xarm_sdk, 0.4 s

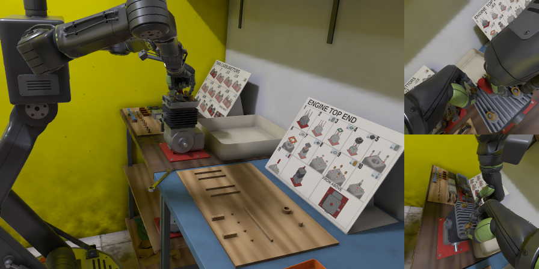R 453 -34 241, 4 16 -99, 49 85 16, 8, tips 15 31 124, 16 64 126, 6 43 73, -10 40 66, -22 39 59. L 522 39 237, 5 -8 -100, -96 26 -7, 7, tips 15 -31 124, 15 -63 126, 6 -44 70, -10 -41 62, -22 -40 57. Base. Camera 102 -1226 559, 34 87 -35, 94 -35 4
right.set_servo_cartesian([453.2, -33.6, 241.3, 170.7, -2.8, 150.5])
right.set_gripper_position(70)
right.move_thumb(14.9, 30.6, 124.1)
right.move_index(15.5, 63.7, 125.8)
right.move_middle(6.5, 43.3, 73.2)
right.move_ring(-10.1, 40.5, 65.6)
right.move_little(-21.6, 39.2, 59.1)
left.set_servo_cartesian([522.1, 38.6, 237.3, -176.3, -3.7, -105.2])
left.set_gripper_position(66)
left.move_thumb(15.5, -31.1, 124.4)
left.move_index(15.4, -63.4, 125.6)
left.move_middle(6.3, -43.7, 70.1)
left.move_ring(-10.2, -41.2, 62.1)
left.move_little(-21.8, -39.9, 56.9)
base.move(0.0, 0.0, 0.0)

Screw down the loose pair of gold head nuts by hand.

right.set_servo_cartesian([452.2, -34.9, 241.3, 169.8, -3.2, 159.6])
right.set_gripper_position(68)
right.move_thumb(14.8, 30.8, 124.1)
right.move_index(15.4, 63.4, 125.7)
right.move_middle(6.5, 43.3, 74.5)
right.move_ring(-10.1, 40.5, 65.9)
right.move_little(-21.0, 39.1, 58.6)
left.set_servo_cartesian([521.8, 37.0, 237.0, -176.4, -3.3, -96.5])
left.set_gripper_position(69)
left.move_thumb(15.5, -30.2, 124.2)
left.move_index(15.3, -63.2, 125.8)
left.move_middle(6.3, -43.7, 72.0)
left.move_ring(-10.2, -41.2, 64.1)
left.move_little(-21.4, -40.0, 57.5)
